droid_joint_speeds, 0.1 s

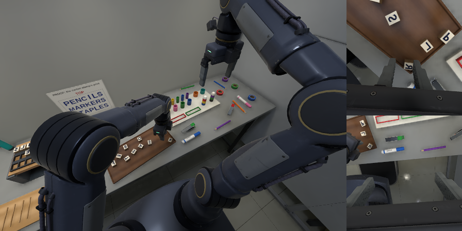R joints 27 -3 23 73 -20 107 -11, 336 -366 376, 0 0 -100, 0 -100 0, 110. L joints -60 53 -16 82 0 61 96, 376 -155 81, 0 0 -100, 73 -68 -1, 31. Torso joints 437. Base. Camera 41 -38 648, 58 -30 -76, -46 -89 0

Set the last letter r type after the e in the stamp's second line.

[0.00, 0.00, 0.00, 0.00, 0.00, 0.00, 0.01, 0.00, -0.08, 0.28, 0.05, -0.16, 0.02, -0.09, 0.08, 0.72, 0.001, 0.000, 0.000, 0.00]
